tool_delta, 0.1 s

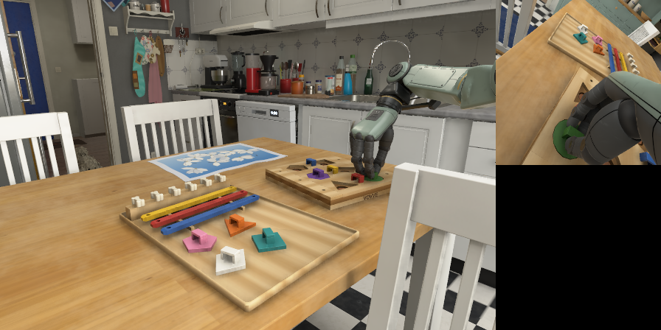R 320 265 837, -1 100 0, -86 0 -51, 11, tips 19 39 148, 31 69 150, 8 70 150, -13 52 67. Camera 321, -1 28 96, 100 2 0

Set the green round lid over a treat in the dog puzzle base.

R500500500500500500489t500503499i500498499m500498499r500500500
